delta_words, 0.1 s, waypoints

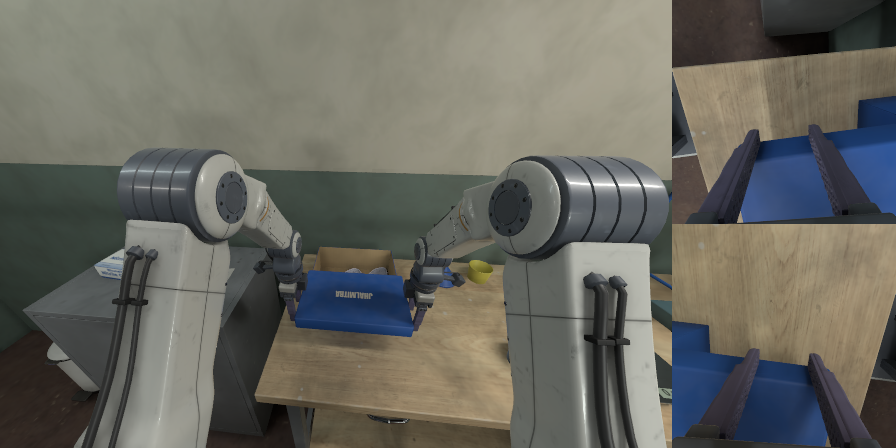R 215 532 424, 1 99 10, -9 11 -99, 52. L -117 531 455, 1 99 11, 9 -11 99, 52. Camera 1557, 0 49 87, 100 0 0

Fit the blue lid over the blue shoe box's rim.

R right 1 up 16 away 36 tipaway 0 L right 5 up 16 away 36 tipaway 0
